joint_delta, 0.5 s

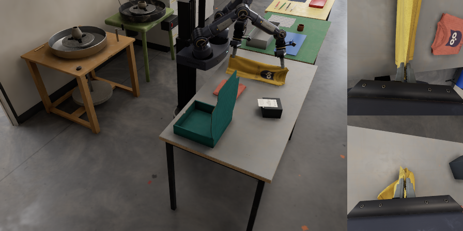R joints -36 67 -23 63 -28 52 35, 645 -37 120, 36 -30 -89, 4 -94 33, 5. L joints -17 38 27 129 -49 23 88, 278 -50 116, 1 -33 -94, 4 -94 33, 4. Torso joints 533. Base. Camera 956 -1960 1221, -42 64 -65, 85 52 -4

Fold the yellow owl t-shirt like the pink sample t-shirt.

R482572497449501511538495 L491509383557406378523496
